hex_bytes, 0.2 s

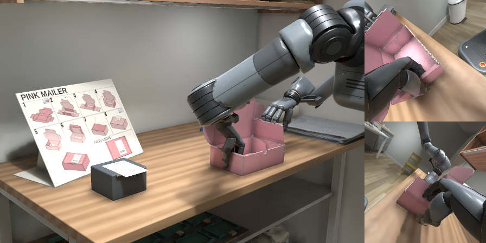R 350 394 1544, -28 93 -26, -68 -38 -63, 48, tips 17 15 124, 26 79 125, 6 79 124, -15 79 121. L 156 468 1368, -26 95 -19, -76 -32 -57, 5, tips 17 -41 122, 25 -63 123, 6 -63 122, -14 -61 121. Base. Camera 1292, 0 23 97, 100 -1 0

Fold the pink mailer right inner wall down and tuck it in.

8628A084C78F7F38357ED800800800800800800800800800800800800800800800800800800FFF800800800800800800800800800800800800800800800
